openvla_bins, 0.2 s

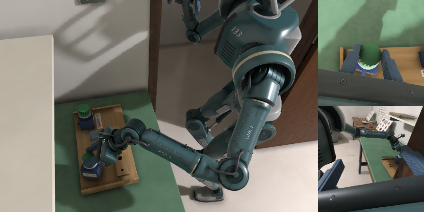R 97 -388 1041, -1 81 -59, -92 -24 -31, 110. L -230 166 883, -75 44 49, -2 -76 65, 40. Base. Camera 918, 5 -65 -76

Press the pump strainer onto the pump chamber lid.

128 128 128 128 128 128 255 128 130 130 128 128 128 2 128 128 128
